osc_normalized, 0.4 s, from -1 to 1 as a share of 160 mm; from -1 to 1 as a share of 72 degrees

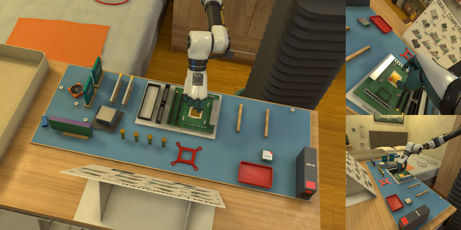R 436 -506 88, 0 0 -100, 100 1 0, 20, tips 16 21 124, 16 69 124, 6 44 72, -10 40 65, -21 40 58. Base. Camera 1170 -627 1113, -55 3 -83, -2 100 5

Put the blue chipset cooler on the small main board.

[0.003, 0.005, 0.001, 0.000, 0.000, 0.000, 0.28, 0.001, -0.021, -0.001, 0.003, 0.038, -0.003, -0.006, 0.000, 0.001, 0.000, 0.000, 0.010, 0.000, 0.000, 0.000, -0.018, -0.077, 0.007]
